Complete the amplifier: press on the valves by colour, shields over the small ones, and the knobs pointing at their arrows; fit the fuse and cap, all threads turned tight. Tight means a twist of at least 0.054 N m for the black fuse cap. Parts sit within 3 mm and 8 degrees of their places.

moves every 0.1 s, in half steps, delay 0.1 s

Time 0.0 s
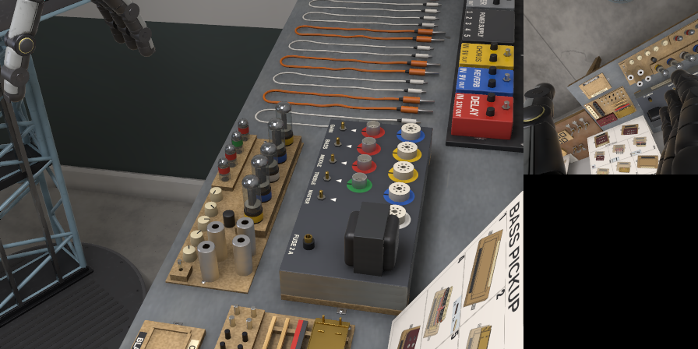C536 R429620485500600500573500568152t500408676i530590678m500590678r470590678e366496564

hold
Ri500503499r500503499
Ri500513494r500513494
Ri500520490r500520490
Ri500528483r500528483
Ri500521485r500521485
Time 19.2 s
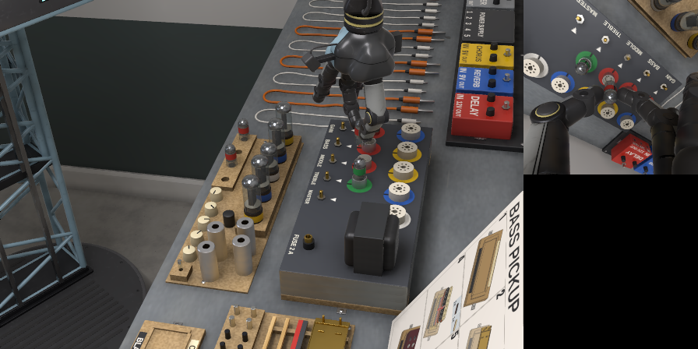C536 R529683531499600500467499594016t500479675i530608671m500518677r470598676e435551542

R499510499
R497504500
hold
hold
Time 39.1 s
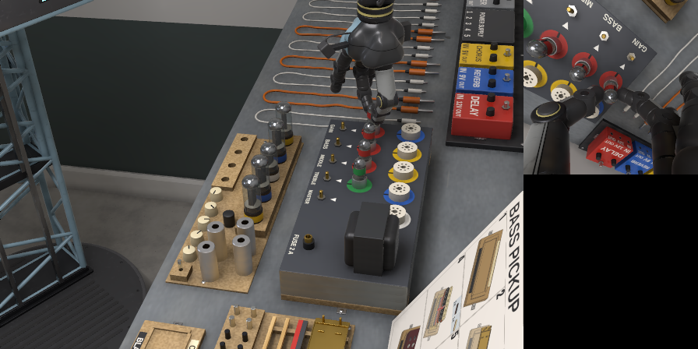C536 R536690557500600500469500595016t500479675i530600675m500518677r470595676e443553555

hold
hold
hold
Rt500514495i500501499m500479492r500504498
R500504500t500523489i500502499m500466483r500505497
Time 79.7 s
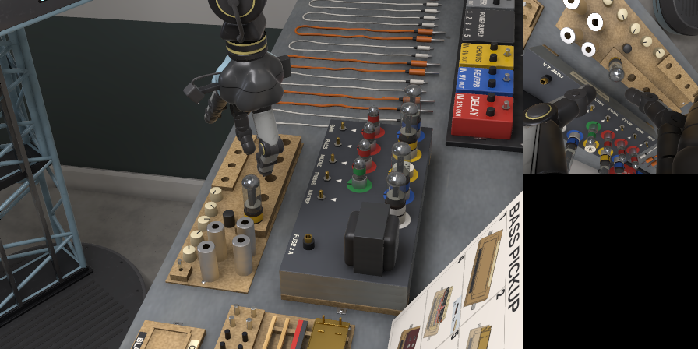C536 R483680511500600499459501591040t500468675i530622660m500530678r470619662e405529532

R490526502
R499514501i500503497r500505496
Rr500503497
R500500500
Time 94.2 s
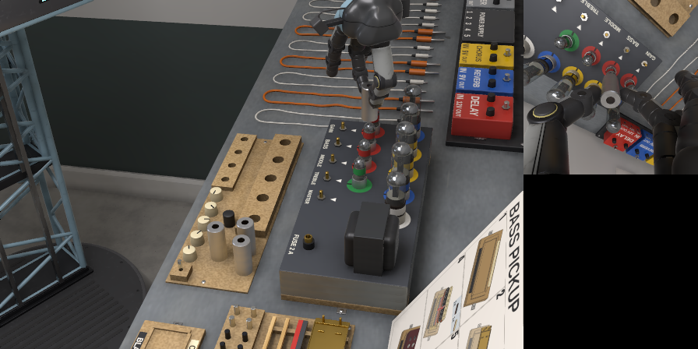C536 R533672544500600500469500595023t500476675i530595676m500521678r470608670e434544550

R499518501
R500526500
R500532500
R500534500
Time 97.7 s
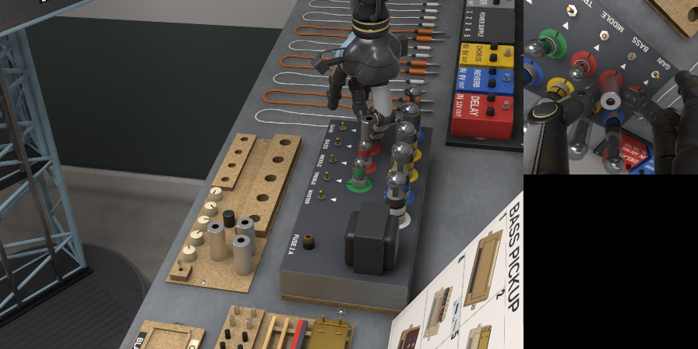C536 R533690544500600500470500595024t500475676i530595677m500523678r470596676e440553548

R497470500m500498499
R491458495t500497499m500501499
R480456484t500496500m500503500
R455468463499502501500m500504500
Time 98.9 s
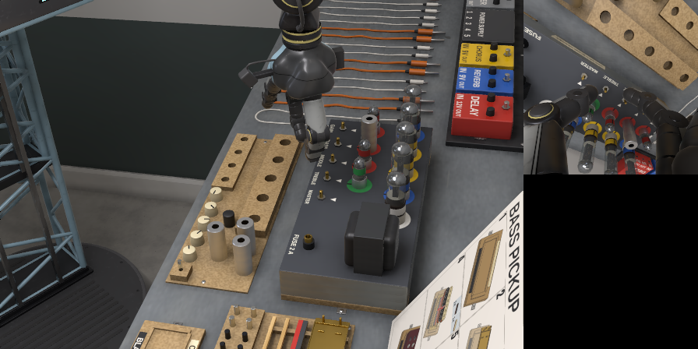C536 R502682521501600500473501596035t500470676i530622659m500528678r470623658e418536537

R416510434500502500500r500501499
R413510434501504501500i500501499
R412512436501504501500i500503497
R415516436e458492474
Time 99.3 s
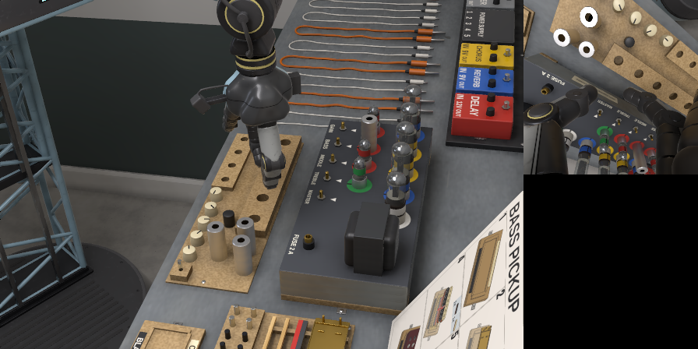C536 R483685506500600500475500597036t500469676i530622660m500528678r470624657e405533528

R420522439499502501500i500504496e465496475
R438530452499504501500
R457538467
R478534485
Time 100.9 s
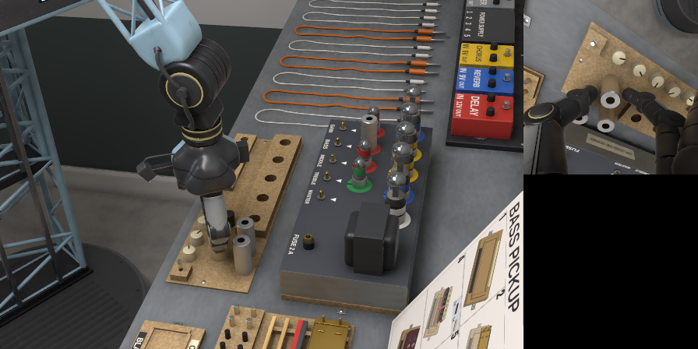C536 R466703494500600500477500597031t500471676i530621660m500525678r470624657e404541519

Rt500505500m500495500
R500500500t500500501m500499500
R500498500t500503499i500503497m500496498r500499501
R500486500t500506498i500499500m500491497r500493506
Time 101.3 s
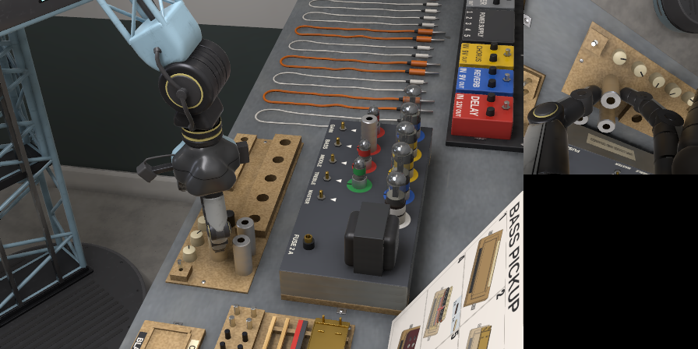C536 R466703494500600500477500597025t500475676i530621660m500523678r470624657e404541519

R501466501t500508497i500495504m500489496
R506440503500498500500i500493505r500492506
R512420508t500508497i500495504m500489496r500492506
R526416516i500497502r500492506
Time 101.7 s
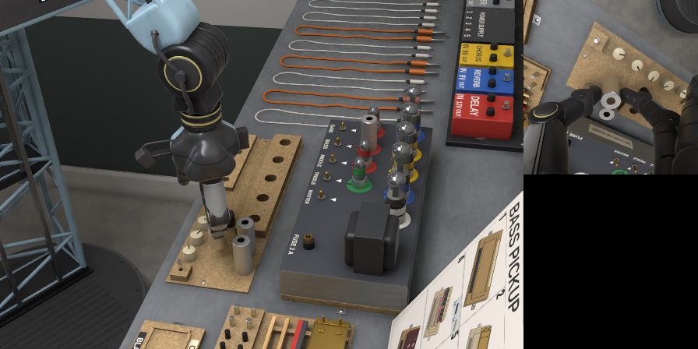C536 R467692494500600499476501597022t500476675i530610669m500522678r470615665e400534522

R542426526500498500500t500507498i500499500r500492505
R565448536501496501500r500492505
R579464545501494501500i500496502r500492505
R589472551500494500500i500493504r500492505
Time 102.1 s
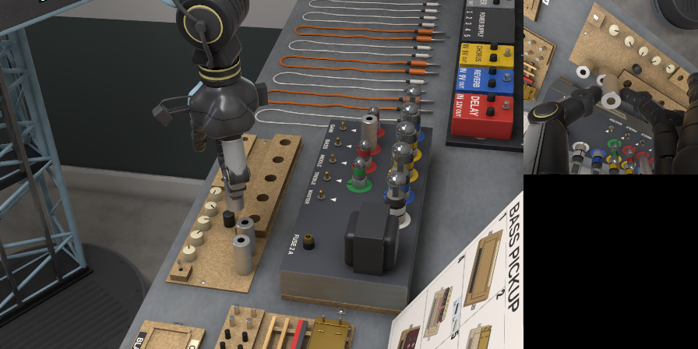C536 R477681500500600500474500597022t500476675i530608670m500522678r470606670e400530527

R591472553500494500500i500492504r500492504
R589472554500494500500
R591472553i500495502
R591472553500494500500i500495502r500497501
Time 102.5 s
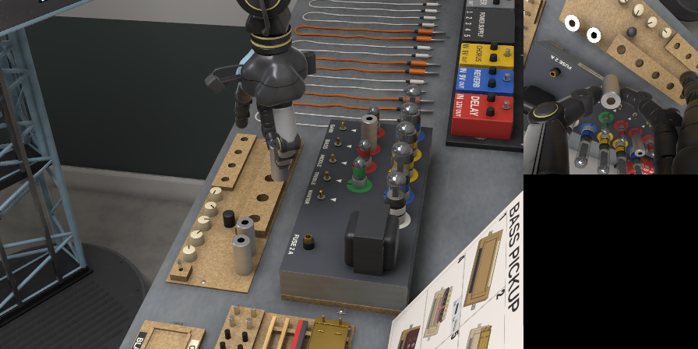C536 R497675512499600500470500595022t500476675i530599674m500522678r470597675e411533533

R589472554500494500500e549516533
R588472553500494497500
R589472551500494497500
R585476550500494500500
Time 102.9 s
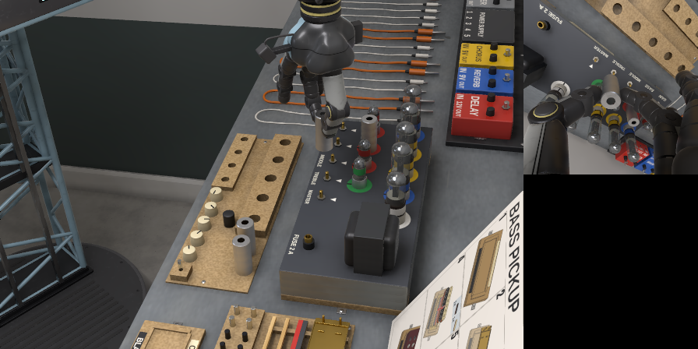C536 R516669523500600500466500594022t500476675i530595676m500522678r470595676e421537539

R579484545500496500500
R560504535499496499500
R536522523
R516530509
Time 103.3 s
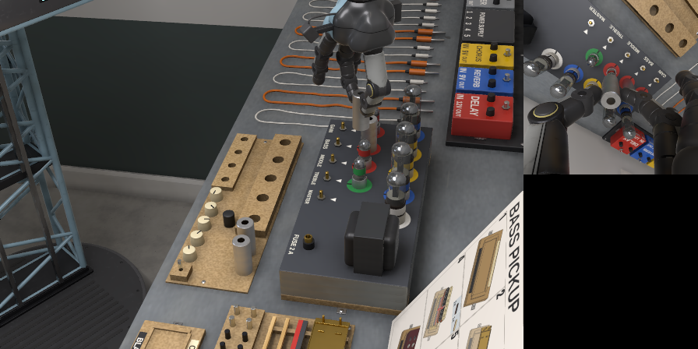C536 R528668530500600500463500593022t500476675i530595676m500522678r470595676e428542543

R504524501
R499512499
hold
hold
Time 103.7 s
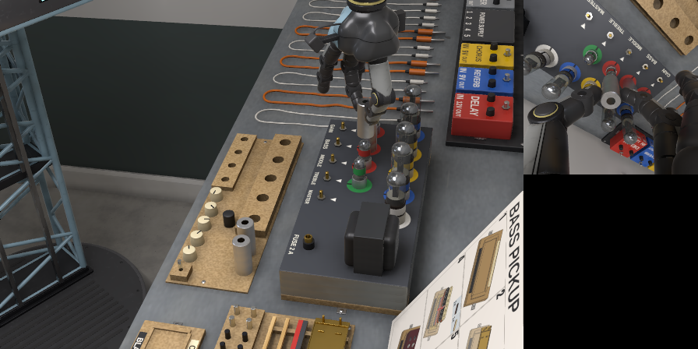C536 R529672531500600499463501593022t500476675i530595676m500522678r470595676e431545543

R500500500
hold
R499504501
R499510501
R499520501
R499526501
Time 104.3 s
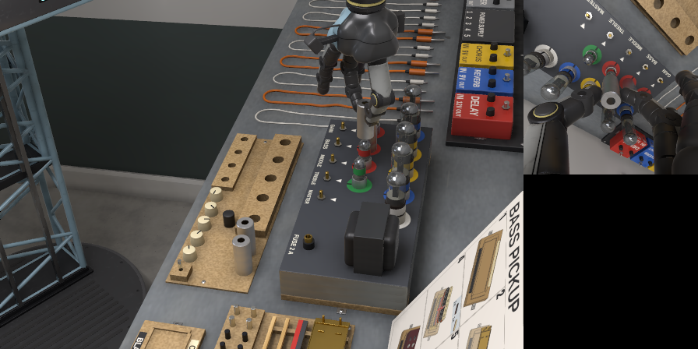C536 R529673531500600499463501593022t500476675i530595676m500522678r470595676e431545543

R499534501
R500536500
R500534500
R500530500
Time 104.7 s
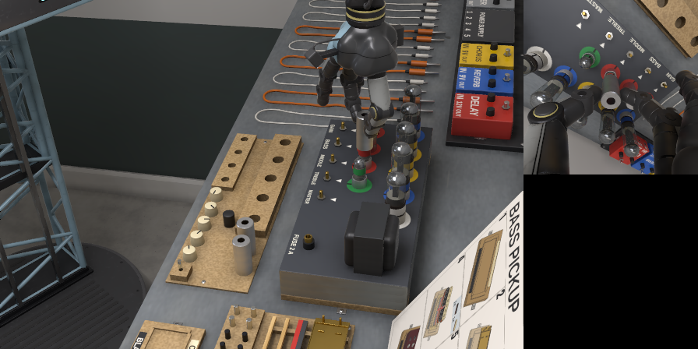C536 R529680531500600499463501593022t500476675i530595676m500522678r470595676e433548542

R497528500
R499524499
R500518500
R500516500
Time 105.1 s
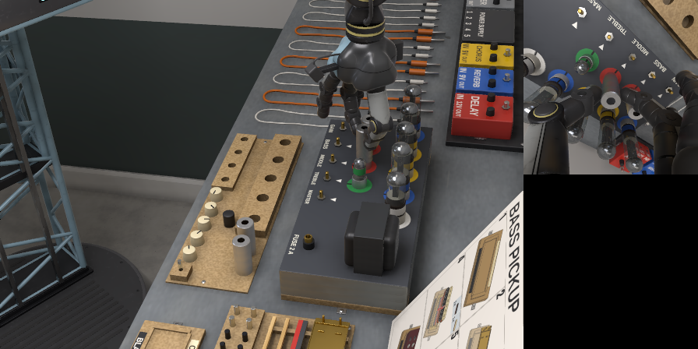C536 R529686531500600500463500593022t500476675i530595676m500522678r470595676e435552541

R500512500
R499510499
hold
hold
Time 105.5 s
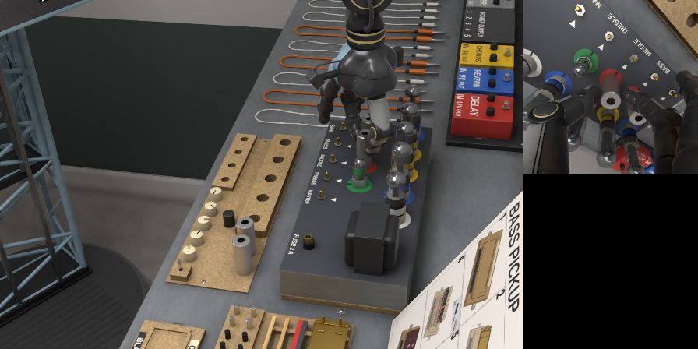C536 R529688531500600499463501593022t500476675i530595676m500522678r470595676e436553541

R500500500
hold
Rt500510496i500501500m500485495r500502499
R500502500t500519493i500504498m500473489r500505498
R499504499t500527488i500503499m500461480r500504498
R499510499t500527488i500501500m500460479r500501500
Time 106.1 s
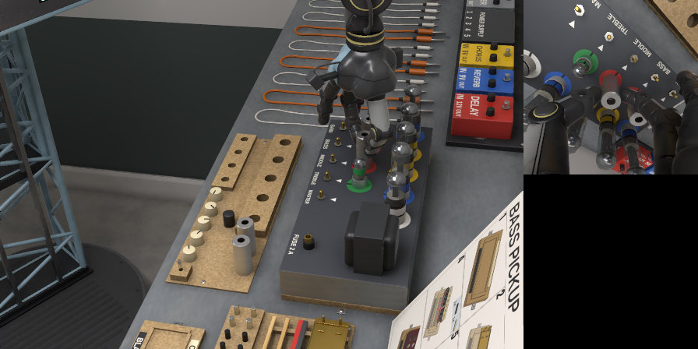C536 R529689531500600499463501593021t500477675i530597675m500521677r470597675e436553541

R499518501i500498501r500497501
R499524501i500497501
R499530501i500497501r500497501
R499528501501500501500
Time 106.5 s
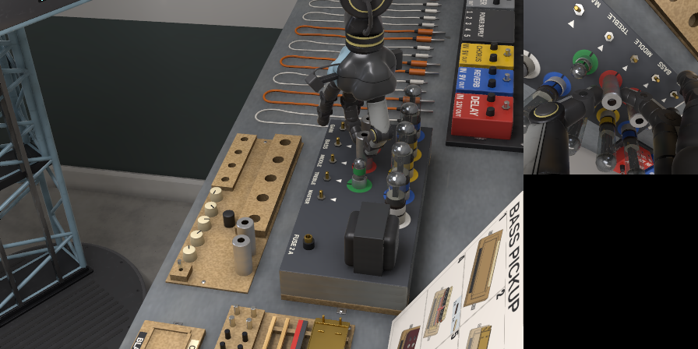C536 R529689531501600499463501593020t500478675i530596676m500521677r470596675e436554541

R499522501
R499508501
R499500501
R499494501
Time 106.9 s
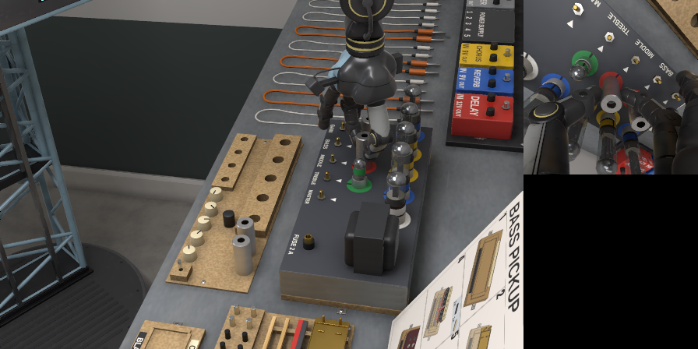C536 R529691531500600500463500593020t500478675i530595676m500521677r470595676e436555541

R499488501
hold
hold
Rt500520492m500469486
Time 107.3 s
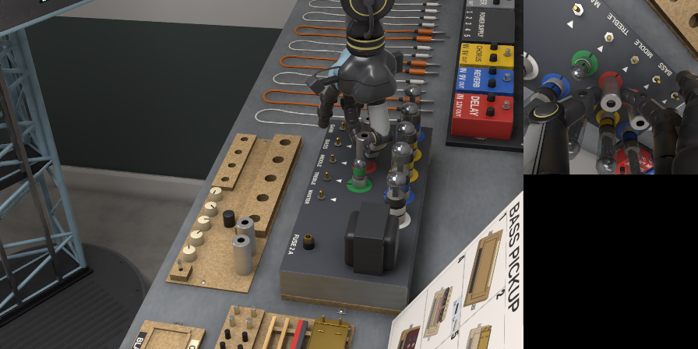C536 R529690531500600500463500593020t500477675i530595676m500521677r470595676e436554541

R499492501t500507498m500489497
Rt500499500m500500501
R500492500m500501500
R500480500t500500499
R499468499t500503499m500498499
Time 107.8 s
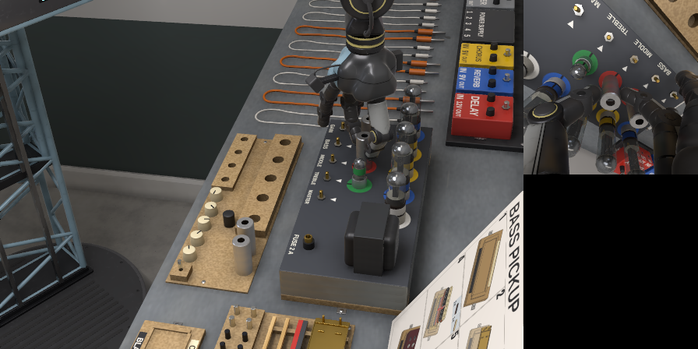C536 R529689531500600500463500593025t500475676i530595676m500523678r470595676e436554541

R490458493t500501499m500500499
R480458484500498500500t500497499m500503499
R459466464500494500500t500495500i500514493m500505499r500514493
R441482446500490500500i500520489m500505501r500517491
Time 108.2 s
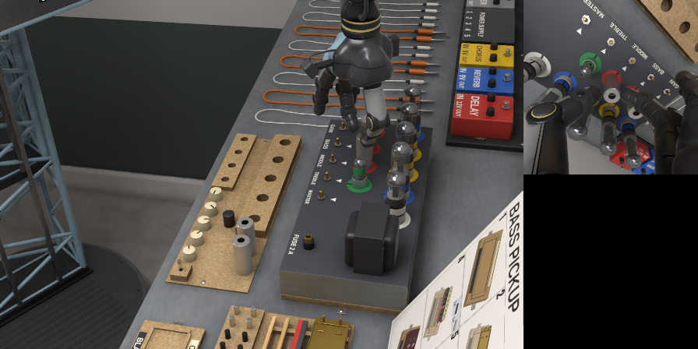C536 R526681529500600500462501593027t500474675i530596676m500524677r470596676e432549541

R426496433500488500500t500496501i500520488m500503501r500516490
R420504430501488501500i500514489r500516489
R419508429501488501500i500510492r500513490
R419510429501488501500i500507494r500509493
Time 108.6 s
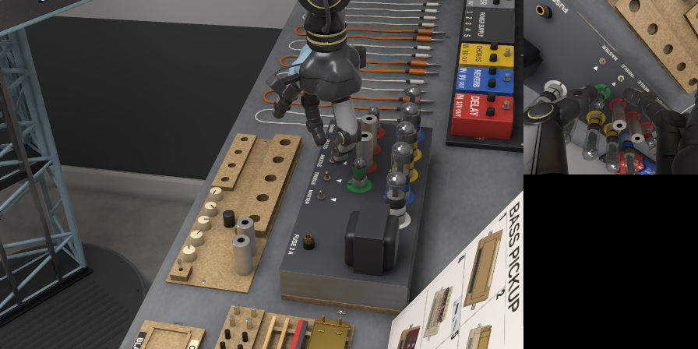C536 R509681514500600500453500589035t500470676i530620661m500528678r470621660e419542531

R420510430500488500500r500503497
R420508430500488500500i500502498r500504496
R420508430500488500500r500503497
R422510429500488500500r500504496
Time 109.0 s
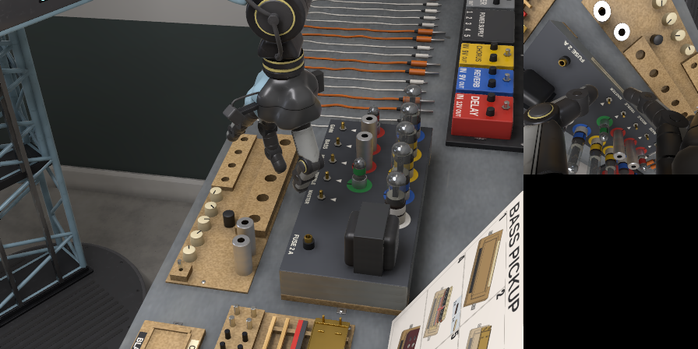C536 R495683501500600500447500585035t500470676i530624657m500528678r470622660e411540525

R423518430500488500500
R428528437500490500500
R445540453500492500500
R465548470
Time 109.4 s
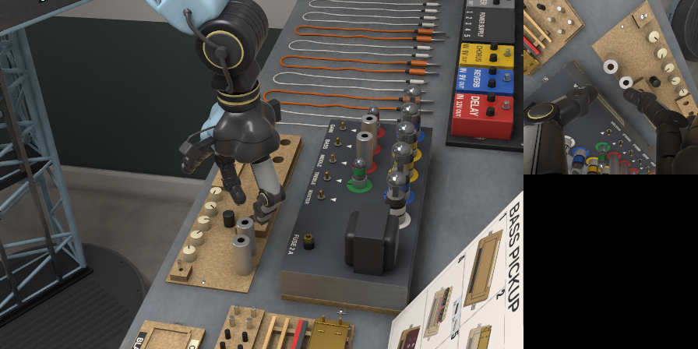C536 R480687487501600500440501580035t500470676i530625657m500528678r470622659e400540517

R484542488
R496528496499500501500
R500510500
R500502500
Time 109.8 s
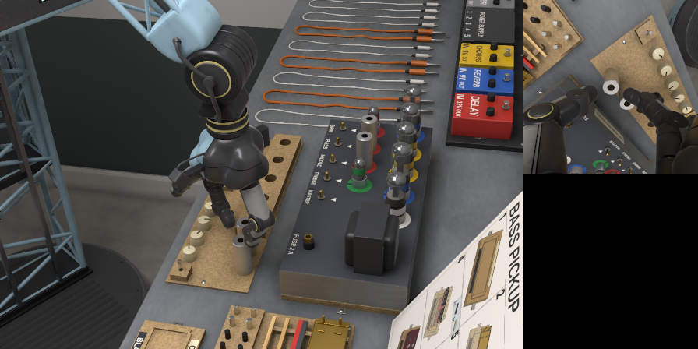C536 R477695485500600500439500579035t500470676i530625657m500528678r470622659e400545513

hold
hold
R501516501e510508501
R501532501e516518498
R500542503e517524494
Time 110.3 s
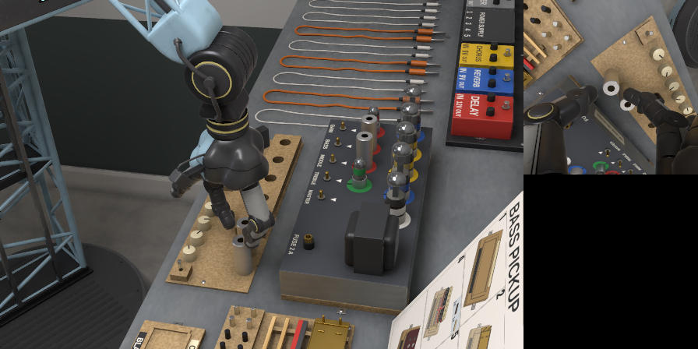C536 R477695485500600499439501579035t500470676i530625657m500528678r470622659e400545513

R499538501t500501500m500499500r500503497e514522491
R499526499500500500500t500505500m500495500e510516495
hold
R500504500t500505500m500495500r500503497
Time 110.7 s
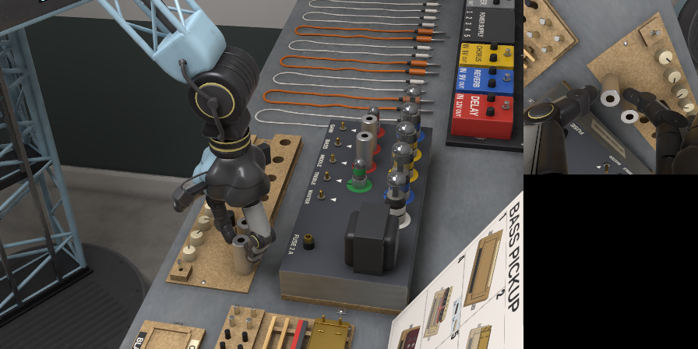C536 R477703485500600500439500579031t500472676i530625657m500526678r470621660e403550512

Rt500505500m500495500
Rt500505500m500495500
R500496500t500502500i500499501m500497499
R500484500t500504498i500495504m500492497r500501499
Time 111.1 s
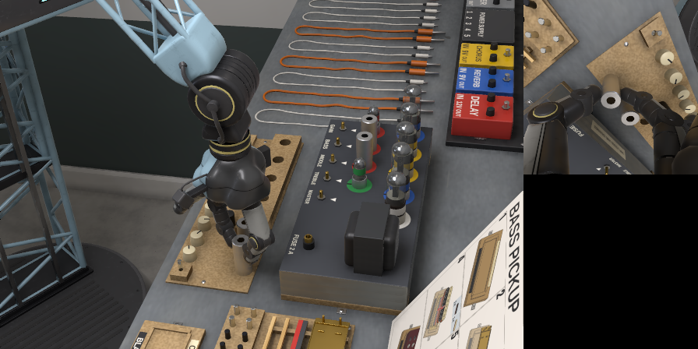C536 R477703485500600500439500579024t500475676i530625657m500523679r470621661e403550512

R501464501t500507497i500493506m500488495r500497503
R509436505i500492506r500493505
R519414512500502500500t500508497i500492506m500488496r500493506
R535408525500504500500i500492506r500492505
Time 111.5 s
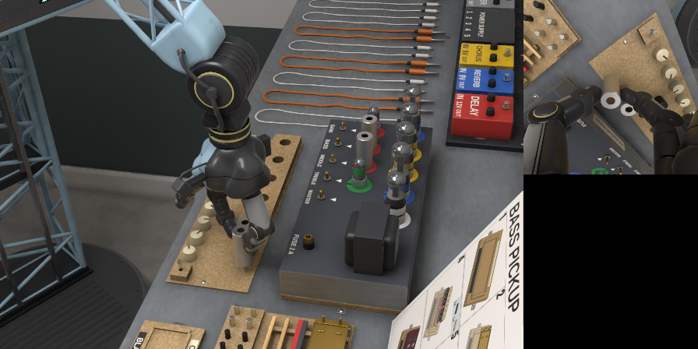C536 R477696485500600500439500579023t500476676i530618662m500522678r470616664e401546513

R553414537501506501500i500492505r500492505
R572432546501508501500t500507498i500492505r500492505
R582450553501510501500i500492505r500492505
R589462560500512500500i500492505r500492504
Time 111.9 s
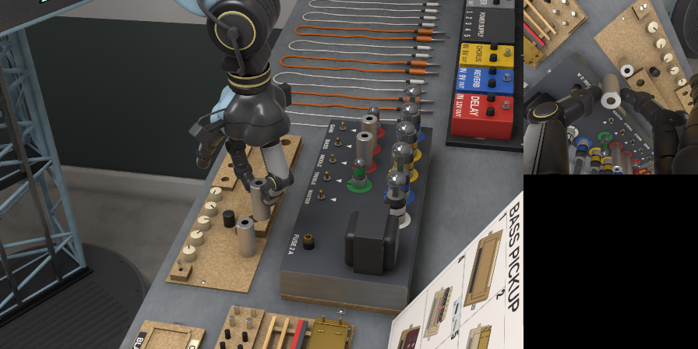C536 R489678493500600500443500582022t500476675i530607669m500522678r470605671e405538522

R591466561500512500500i500492505
R591468561500510500500i500492504r500496502
R589470560500510500500r500495502
R589474560500510500500
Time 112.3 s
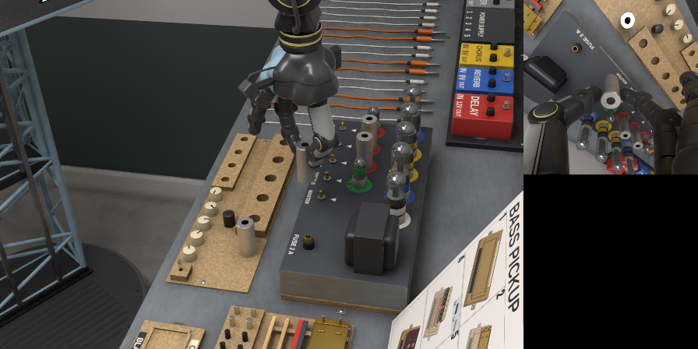C536 R508671506500600500450500587022t500476675i530598675m500522678r470598675e416540530

R585480558500510500500i500498501
R569498546499508499500
R549514533499506499500
R523524516
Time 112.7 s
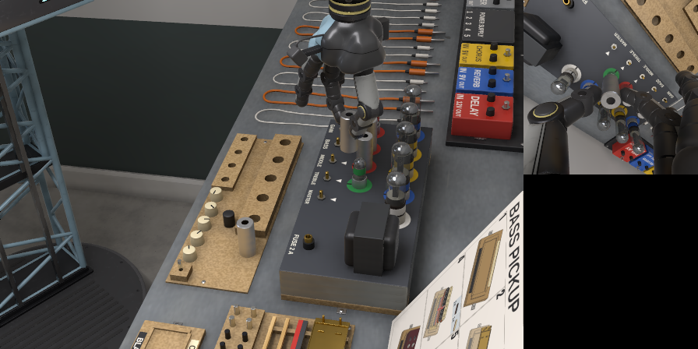C536 R523668516499600500455500589022t500476675i530595676m500522678r470595676e424544535

R509522505
R499514499
hold
hold
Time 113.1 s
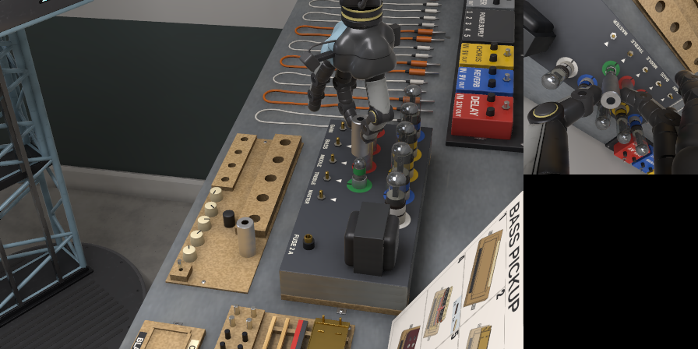C536 R526672518500600500456500590022t500476675i530595676m500522678r470594676e427547536

hold
R499504501
R499510501
R499520501
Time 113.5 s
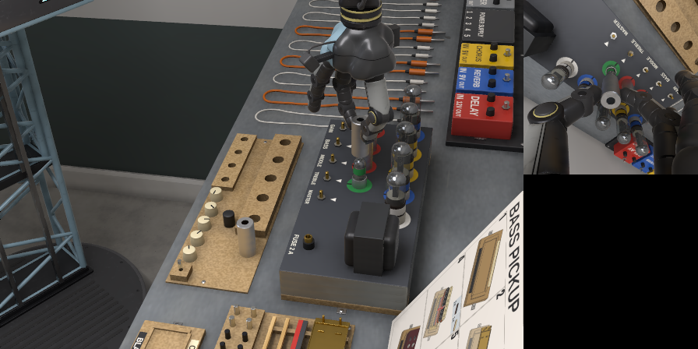C536 R526673518500600500456500590022t500476675i530595676m500522678r470594676e427547536

R499528501
R499534501
R500534500
R500534500
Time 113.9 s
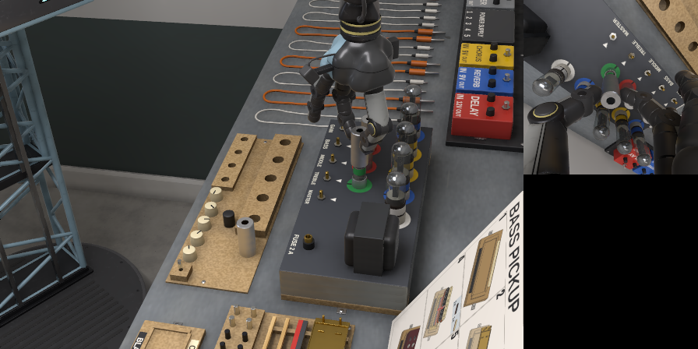C536 R526679518500600500456500590022t500476675i530595676m500522678r470594676e429551535

R500532500
R499528501
R499522501
R500520500
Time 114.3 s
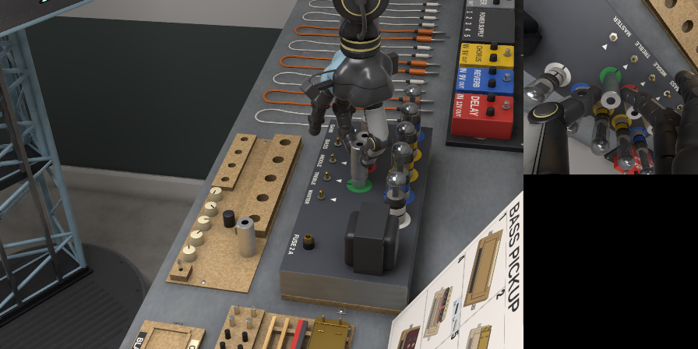C536 R526685518500600500456500590022t500476675i530595676m500522678r470594676e430553534

R499516499
R499512499
R500508500
R500504500
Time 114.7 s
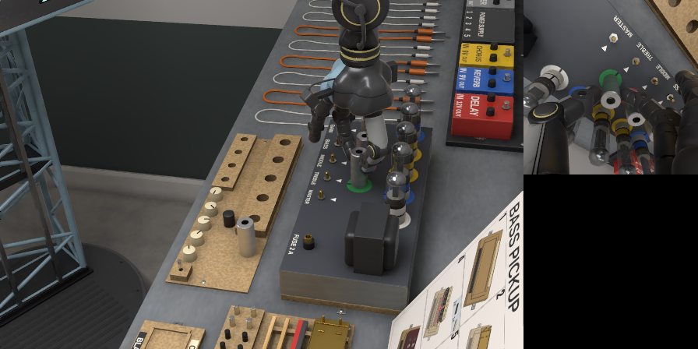C536 R526688518500600500456500590022t500476675i530595676m500522678r470594676e431555534

R500502500
hold
hold
R500502500t500514495i500504498m500478492r500504498
R500504500t500523490i500505498m500465483r500505498
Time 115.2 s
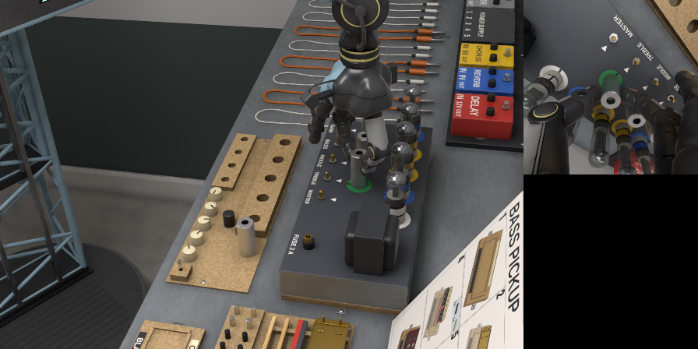C536 R526688518500600500456500590022t500476675i530595676m500522678r470595676e432555534

R500510500t500527488i500502499m500460479r500503499
R500518500t500527488i500499500m500460479r500499500
R499524501i500497501r500497501
R499530501i500498501r500497501
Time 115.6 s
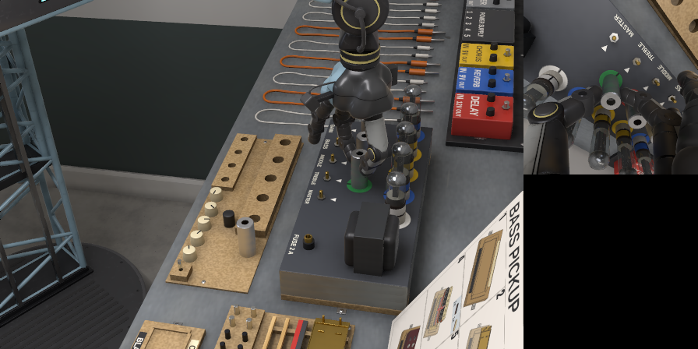C536 R526689518500600499456501590020t500477675i530597675m500521677r470597675e432556534

Ri500498501
hold
R497510500
R497500500
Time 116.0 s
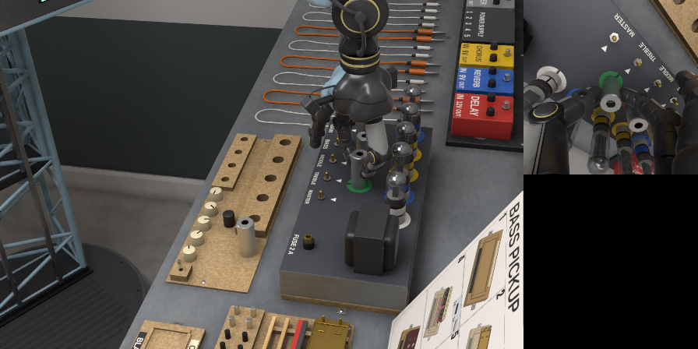C536 R526691518500600499456501590020t500477675i530595676m500521677r470595676e432557534

R497494500
R499490501
R499490501
hold
hold
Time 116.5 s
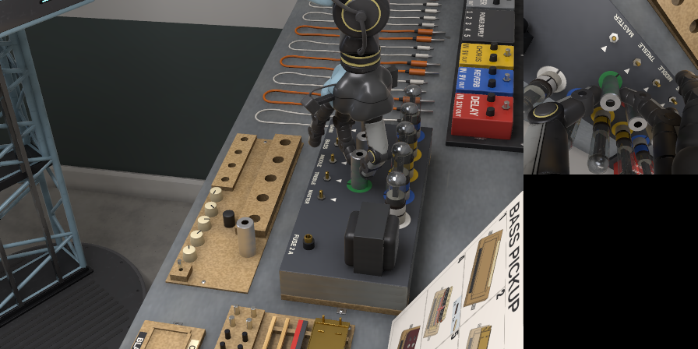C536 R526690518500600500456500590020t500477675i530595676m500520677r470595676e432556534

Rt500514495m500479492
R500494500t500501500m500499500
Rt500499500m500501500
R500492500
R497480500t500500499m500500499
R496468499500502500500t500501499m500498499
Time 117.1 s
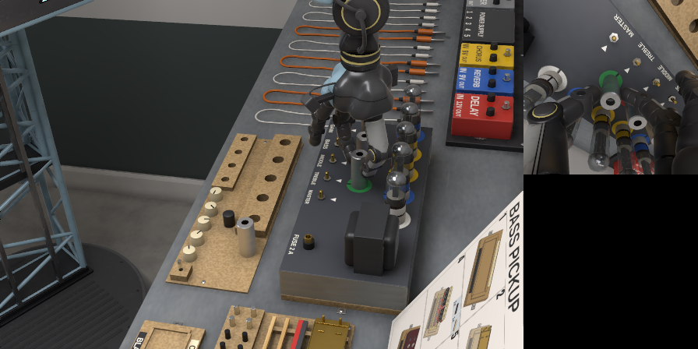C536 R526689518500600500456500590025t500474676i530595676m500523678r470595676e432556534

R487458493500508500500t500498499m500502499
R473458488500516500500t500495500i500510495m500505500r500510495
R445474473500530500500i500519490m500506500r500516491
R421492461500542500500i500520488m500504501r500517490
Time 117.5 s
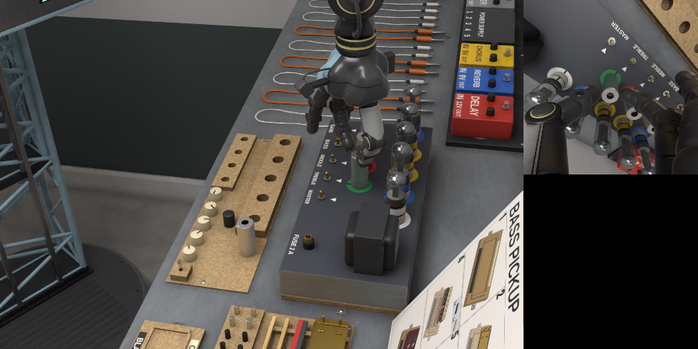C536 R522681516500600499463501593031t500472675i530600674m500525677r470600673e426548534

R405506455501550501500i500515490r500515490
R400512455501554501500i500510492r500511492
R400516452500554500500i500510491r500509494
R400518452500554500500i500505496r500506495
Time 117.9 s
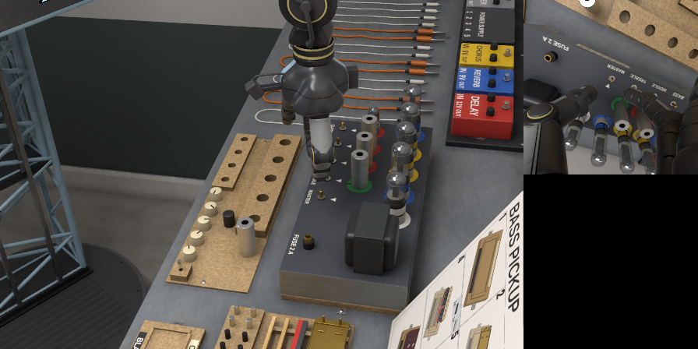C536 R505682508500600500494500600036t500470675i530618663m500528678r470617663e419541533

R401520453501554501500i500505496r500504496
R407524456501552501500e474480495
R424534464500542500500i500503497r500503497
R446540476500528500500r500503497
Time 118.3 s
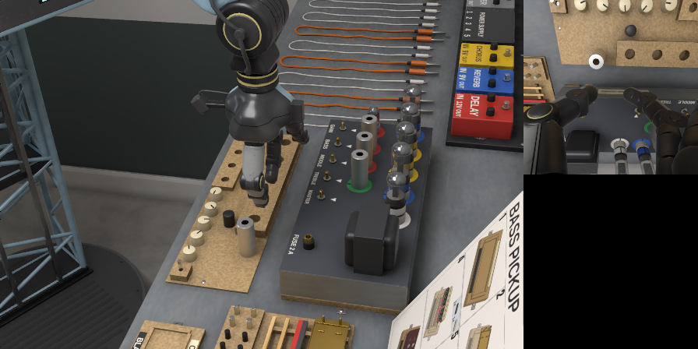C536 R483687498500600500536500593036t500469675i530624658m500528678r470619662e411535531

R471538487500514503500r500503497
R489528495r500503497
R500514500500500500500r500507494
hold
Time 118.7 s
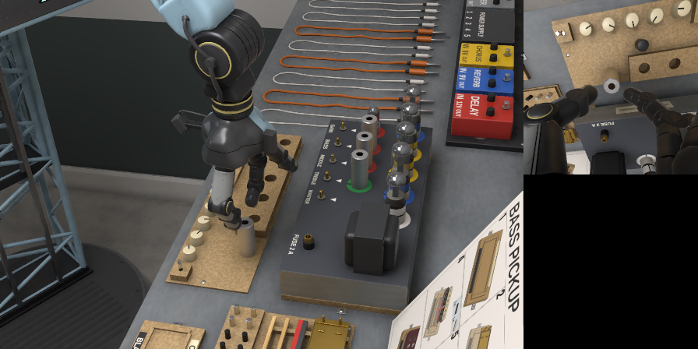C536 R478694495500600500544500590036t500469675i530624657m500528678r470617663e412537529

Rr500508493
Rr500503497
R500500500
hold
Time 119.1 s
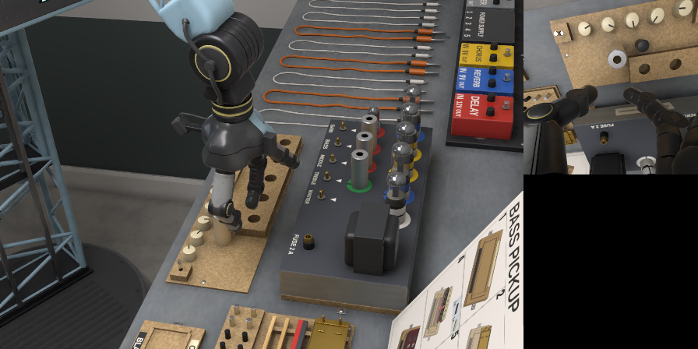C536 R478695495500600500544500590036t500469675i530624657m500528678r470625657e412537529

hold
R496490502500502500500
R493476504500504500500
R476468516500514500500
